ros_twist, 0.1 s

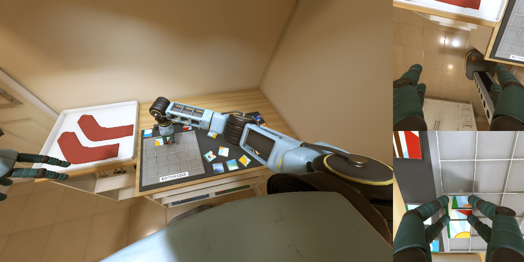R 515 -30 44, 0 0 -100, -98 18 0, 29, tips 19 -23 131, 19 22 131, -19 22 131, -19 -23 131. L 362 331 282, 0 0 -100, 0 -100 0, 112, tips 19 66 131, 19 -66 131, -19 -66 131, -19 66 131. Base. Camera 120 -25 632, 54 -21 -82, -37 -93 0

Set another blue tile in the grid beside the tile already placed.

right_twist: {linear: {x: 0.000, y: 0.001, z: 0.024}, angular: {x: 0.00, y: 0.00, z: 0.00}}
right_gripper: {position: 0.014}
right_thumb: {thumb_x: 0.000, thumb_y: -0.030, thumb_z: 0.006}
right_index: {index_x: 0.000, index_y: 0.025, index_z: 0.006}
right_middle: {middle_x: 0.000, middle_y: 0.025, middle_z: 0.002}
right_ring: {ring_x: 0.000, ring_y: -0.029, ring_z: 0.007}
left_twist: {linear: {x: 0.000, y: 0.000, z: 0.000}, angular: {x: 0.00, y: 0.00, z: 0.00}}
left_gripper: {position: 0.112}
left_thumb: {thumb_x: 0.000, thumb_y: 0.000, thumb_z: 0.000}
left_index: {index_x: 0.000, index_y: 0.000, index_z: 0.000}
left_middle: {middle_x: 0.000, middle_y: 0.000, middle_z: 0.000}
left_ring: {ring_x: 0.000, ring_y: 0.000, ring_z: 0.000}
cmd_vel: {linear: {x: 0.000, y: 0.000}, angular: {z: 0.00}}
